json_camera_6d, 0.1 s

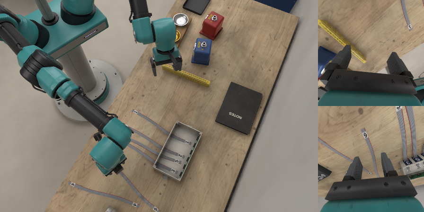R -169 223 1053, -1 38 93, 74 -62 26, 50. L 32 -154 1150, 7 62 78, -97 22 -9, 94. Camera 1144, 0 -39 -92
{"right": {"position": [-0.169, 0.223, 1.053], "rotation": [-0.668, -0.691, 0.277, 0.744, -0.617, 0.257], "gripper": 0.050}, "left": {"position": [0.032, -0.154, 1.150], "rotation": [0.226, 0.751, -0.621, -0.972, 0.217, -0.091], "gripper": 0.094}}

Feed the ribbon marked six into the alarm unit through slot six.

{"right": {"position": [-0.168, 0.233, 1.075], "rotation": [-0.672, -0.687, 0.278, 0.741, -0.619, 0.260], "gripper": 0.050}, "left": {"position": [0.046, -0.211, 1.160], "rotation": [0.078, 0.766, -0.638, -0.997, 0.072, -0.036], "gripper": 0.094}}
